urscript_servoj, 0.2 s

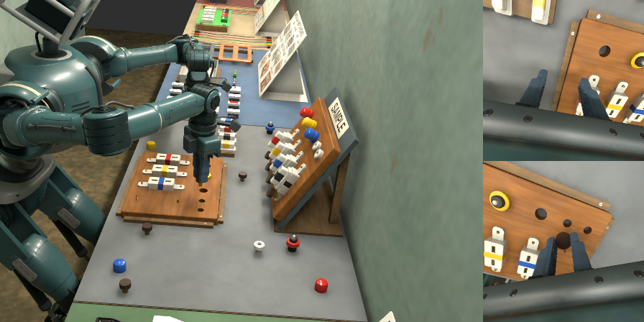R joints 108 29 -100 98 -75 86 -154, 455 -93 895, 1 0 -100, 66 -75 0, 21. L joints 93 45 -78 118 98 -102 82, 384 160 904, 1 0 -100, 14 -99 0, 48. Torso joints 260. Base. Camera 696 -1318 1595, -10 88 -46, 98 15 8
servoj([1.8776, 0.5060, -1.7483, 1.7099, -1.3165, 1.5032, -2.6855]) # right
rq_move(205) # right
servoj([1.6148, 0.7927, -1.3553, 2.0638, 1.7046, -1.7718, 1.4292]) # left
rq_move(144) # left
set_torso([0.260])
set_base([0.000, 0.000, 0.0000])

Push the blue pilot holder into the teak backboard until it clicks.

servoj([1.8891, 0.5310, -1.7276, 1.8570, -1.3044, 1.5015, -2.7290]) # right
rq_move(255) # right
servoj([1.6003, 0.8768, -1.3486, 1.9663, 1.6636, -1.7815, 1.2426]) # left
set_base([0.000, 0.000, 0.0001])
